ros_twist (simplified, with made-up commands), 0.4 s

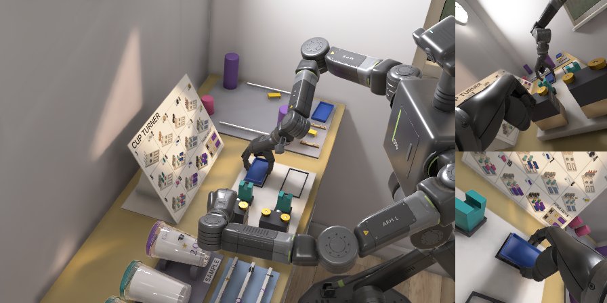R 423 -229 841, -4 1 -100, 91 -41 -4, 52, tips 15 12 124, 24 79 125, 7 80 126, -10 43 56, -22 42 51. L 536 36 917, -16 -52 -84, 18 82 -55, 0, tips 21 -44 80, 17 -51 125, 6 -43 75, -10 -40 67, -22 -39 60. Base. Camera 669 1136 2029, -8 -77 -63, -100 6 6

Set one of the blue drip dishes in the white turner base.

right_twist: {linear: {x: -0.001, y: 0.000, z: -0.011}, angular: {x: -0.08, y: -0.08, z: 0.00}}
right_gripper: {position: 0.038}
right_thumb: {thumb_x: 0.000, thumb_y: 0.000, thumb_z: 0.000}
right_index: {index_x: 0.000, index_y: 0.000, index_z: 0.000}
right_middle: {middle_x: 0.000, middle_y: 0.000, middle_z: 0.000}
right_ring: {ring_x: 0.000, ring_y: 0.000, ring_z: 0.000}
right_little: {little_x: 0.000, little_y: 0.000, little_z: 0.000}
left_twist: {linear: {x: 0.000, y: 0.000, z: 0.000}, angular: {x: 0.00, y: 0.00, z: 0.00}}
left_gripper: {position: 0.000}
left_thumb: {thumb_x: 0.000, thumb_y: 0.000, thumb_z: 0.000}
left_index: {index_x: 0.000, index_y: 0.000, index_z: 0.000}
left_middle: {middle_x: 0.000, middle_y: 0.000, middle_z: 0.000}
left_ring: {ring_x: 0.000, ring_y: 0.000, ring_z: 0.000}
left_little: {little_x: 0.000, little_y: 0.000, little_z: 0.000}
cmd_vel: {linear: {x: 0.000, y: 0.000}, angular: {z: 0.000}}
